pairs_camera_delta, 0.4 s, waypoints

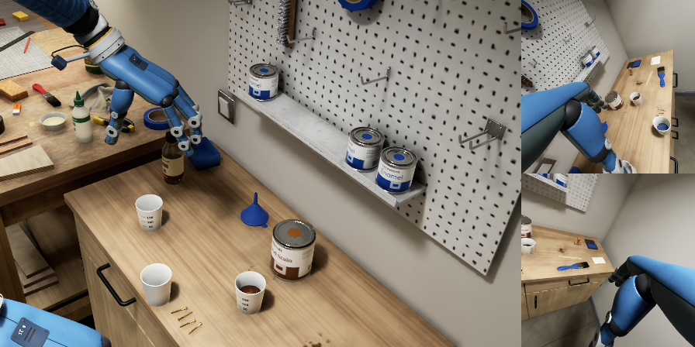R -271 336 847, -5 80 60, 99 12 -7, 154, tips 26 -17 196, 37 167 199, 7 168 200, -22 168 194. L -252 -75 1334, -5 80 60, -99 -12 7, 154, tips 26 17 196, 37 -167 198, 7 -168 200, -22 -169 194. Camera 1096, 5 -80 -60

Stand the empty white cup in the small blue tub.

R: position x=+0 y=+1 z=+0 | L: position x=-1 y=+3 z=+3 rotation rx=-0.3 ry=-2.2 rz=-2.1 grip=-16 thumb thumb_x=+0 thumb_y=-11 thumb_z=+1 index index_x=+0 index_y=+13 index_z=+1 middle middle_x=+0 middle_y=+12 middle_z=+0 ring ring_x=+0 ring_y=+12 ring_z=+0
